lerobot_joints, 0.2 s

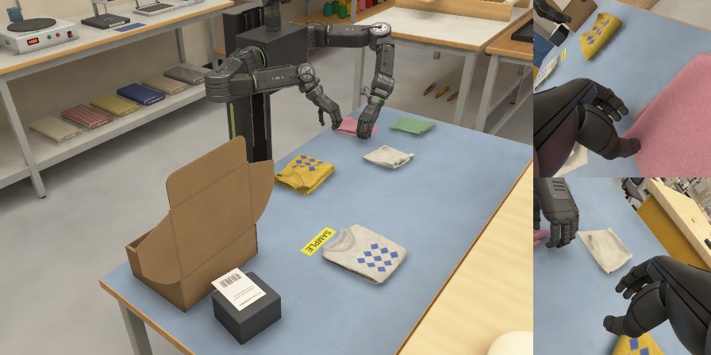R joints 106 66 -102 132 66 -65 58, 458 -188 125, 0 0 -100, 97 26 0, 34, tips 13 16 104, 18 62 105, 3 63 105, -10 63 102, -23 65 92. L joints 95 27 -112 92 117 -39 -39, 498 -4 20, 0 1 -100, -3 100 1, 34, tips 13 -16 104, 18 -63 105, 3 -63 105, -10 -63 103, -23 -65 91. Torso joints 617. Base. Camera 1277 -1457 882, -56 63 -55, 76 65 -4
{"right_j1.pos": 105.9, "right_j2.pos": 65.8, "right_j3.pos": -102.1, "right_j4.pos": 132.1, "right_j5.pos": 65.9, "right_j6.pos": -65.1, "right_j7.pos": 57.9, "right_grip.pos": 42, "right_thumb_x.pos": 12.8, "right_thumb_y.pos": 16.3, "right_thumb_z.pos": 104.1, "right_index_x.pos": 18.1, "right_index_y.pos": 62.3, "right_index_z.pos": 105.4, "right_middle_x.pos": 3.0, "right_middle_y.pos": 62.6, "right_middle_z.pos": 105.5, "right_ring_x.pos": -10.4, "right_ring_y.pos": 63.0, "right_ring_z.pos": 102.2, "right_little_x.pos": -23.4, "right_little_y.pos": 65.0, "right_little_z.pos": 91.6, "left_j1.pos": 95.3, "left_j2.pos": 27.2, "left_j3.pos": -111.6, "left_j4.pos": 92.2, "left_j5.pos": 117.5, "left_j6.pos": -38.9, "left_j7.pos": -38.8, "left_grip.pos": 42, "left_thumb_x.pos": 12.7, "left_thumb_y.pos": -16.3, "left_thumb_z.pos": 104.5, "left_index_x.pos": 17.7, "left_index_y.pos": -62.6, "left_index_z.pos": 105.0, "left_middle_x.pos": 3.2, "left_middle_y.pos": -62.5, "left_middle_z.pos": 105.3, "left_ring_x.pos": -10.3, "left_ring_y.pos": -63.5, "left_ring_z.pos": 102.5, "left_little_x.pos": -23.2, "left_little_y.pos": -64.7, "left_little_z.pos": 91.5, "t1.pos": 617.2, "forward.pos": 0.0, "left.pos": 0.0, "turn_left.pos": 0.0}

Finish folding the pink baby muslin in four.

{"right_j1.pos": 105.9, "right_j2.pos": 65.8, "right_j3.pos": -102.1, "right_j4.pos": 132.1, "right_j5.pos": 65.9, "right_j6.pos": -65.1, "right_j7.pos": 57.8, "right_grip.pos": 41, "right_thumb_x.pos": 12.7, "right_thumb_y.pos": 16.6, "right_thumb_z.pos": 104.0, "right_index_x.pos": 18.1, "right_index_y.pos": 61.9, "right_index_z.pos": 105.0, "right_middle_x.pos": 3.0, "right_middle_y.pos": 62.7, "right_middle_z.pos": 105.4, "right_ring_x.pos": -10.4, "right_ring_y.pos": 62.8, "right_ring_z.pos": 102.2, "right_little_x.pos": -23.4, "right_little_y.pos": 65.2, "right_little_z.pos": 91.6, "left_j1.pos": 94.8, "left_j2.pos": 27.2, "left_j3.pos": -111.7, "left_j4.pos": 92.0, "left_j5.pos": 117.2, "left_j6.pos": -38.6, "left_j7.pos": -38.9, "left_grip.pos": 42, "left_thumb_x.pos": 12.6, "left_thumb_y.pos": -16.4, "left_thumb_z.pos": 104.5, "left_index_x.pos": 17.8, "left_index_y.pos": -62.4, "left_index_z.pos": 105.0, "left_middle_x.pos": 3.2, "left_middle_y.pos": -62.6, "left_middle_z.pos": 105.3, "left_ring_x.pos": -10.3, "left_ring_y.pos": -63.5, "left_ring_z.pos": 102.5, "left_little_x.pos": -23.2, "left_little_y.pos": -64.9, "left_little_z.pos": 91.5, "t1.pos": 617.2, "forward.pos": 0.0, "left.pos": 0.0, "turn_left.pos": 0.0}
